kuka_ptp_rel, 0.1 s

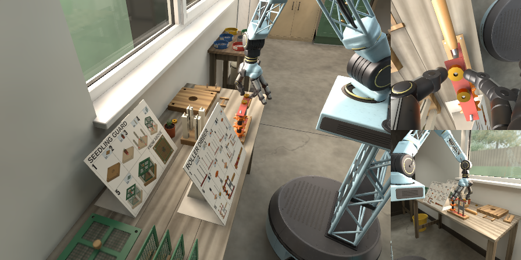R joints -44 38 -52 129 53 38 138, 550 2 190, 1 1 -100, -99 12 -1, 26, tips 0 -26 176, 30 110 168, 0 23 178, -30 113 167. Torso joints 518. Camera 125 1133 877, 44 -66 -61, -84 -54 -3

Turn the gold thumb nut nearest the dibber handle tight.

PTP_REL {A1 -0.86, A2 0.65, A3 -1.00, A4 0.12, A5 0.92, A6 0.37, A7 4.49}
GRIP(26.5)
SET_thumb({thumb_x 0.0, thumb_y -1.1, thumb_z 0.1})
SET_middle({middle_x 0.0, middle_y 1.5, middle_z -0.1})
SET_ring({ring_x 0.0, ring_y -1.1, ring_z 0.2})
